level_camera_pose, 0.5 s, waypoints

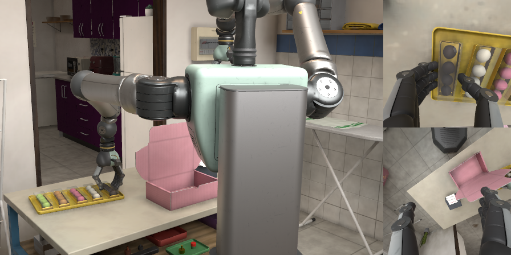R 130 180 1685, 0 100 0, -98 0 -18, 126, tips 0 -75 145, 23 74 147, 0 74 147, -23 74 147. L -327 597 1677, 0 100 -1, -84 0 -54, 38, tips 0 30 146, 23 -26 147, 0 -26 147, -23 -26 147. Base. Camera 1484, 0 21 98, 100 -1 0
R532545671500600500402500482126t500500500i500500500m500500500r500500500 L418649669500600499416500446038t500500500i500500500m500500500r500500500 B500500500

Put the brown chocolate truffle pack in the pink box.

L418639669500600499416500446022t500491497i500503499m500503499r500503499
